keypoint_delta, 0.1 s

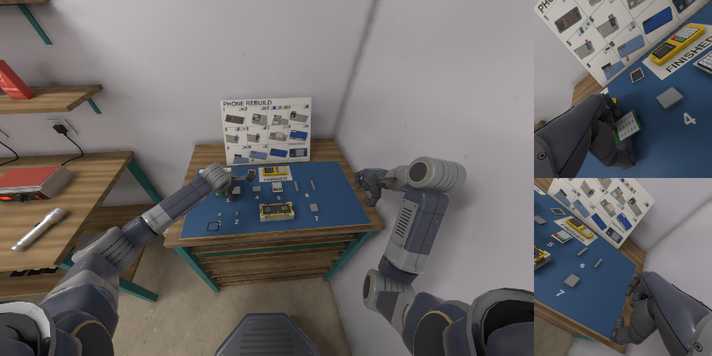R 309 461 362, -1 100 0, -8 0 100, 25, tips 17 19 107, 16 75 107, 6 43 74, -10 40 66, -21 39 60. L -146 590 483, 0 100 0, 9 0 -100, 29, tips 16 -16 107, 16 -77 108, 7 -43 74, -10 -40 66, -21 -39 60. Base. Camera 607, 0 72 69, 100 0 0

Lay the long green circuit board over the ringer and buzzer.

R500500500500500495500500504t500500500i499500501m500500499r500500500l501500499 L500501500500499507501499493t500495499i500505500m500500500r500500500l500500500 B500500500
